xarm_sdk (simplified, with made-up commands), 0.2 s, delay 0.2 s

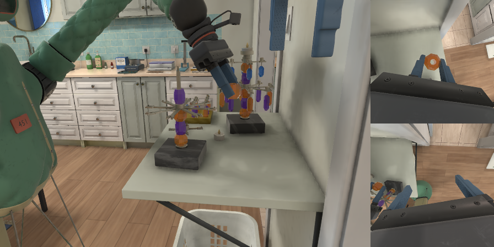R 731 -447 326, 0 0 -100, 0 -100 0, 110. L 715 -194 215, 44 -33 -84, -61 -79 0, 36. Base. Camera 552 -799 345, 8 94 -32, 99 -9 -4
right.set_servo_cartesian([730.6, -447.5, 325.8, -179.9, 0.1, 0.0])
right.set_gripper_position(850)
left.set_servo_cartesian([714.6, -194.0, 214.5, -179.8, -33.3, -37.8])
left.set_gripper_position(275)
base.move(0.0, 0.0, 0.0)

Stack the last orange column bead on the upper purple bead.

right.set_servo_cartesian([730.7, -447.4, 325.8, -179.9, 0.1, 0.1])
left.set_servo_cartesian([656.0, -146.1, 277.4, -179.9, -32.7, -40.7])
left.set_gripper_position(244)
